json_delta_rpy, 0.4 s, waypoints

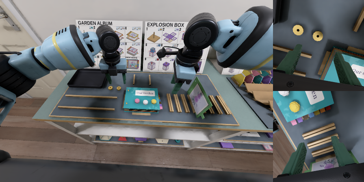R 500 -145 138, 0 0 -100, 99 -14 0, 50. L 562 120 92, 1 0 -100, 8 -100 0, 63. Base. Head 3 51. Camera 224 4 437, 63 3 -78, 5 -100 0

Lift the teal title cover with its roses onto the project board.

{"right": {"position": {"x": -6.5, "y": 37.4, "z": -46.7}, "rotation": {"roll": 0.4, "pitch": 0.0, "yaw": 8.5}}, "left": {"position": {"x": -34.5, "y": -15.2, "z": 0.0}, "rotation": {"roll": 0.1, "pitch": 0.5, "yaw": -48.6}, "grip": 0.89}}
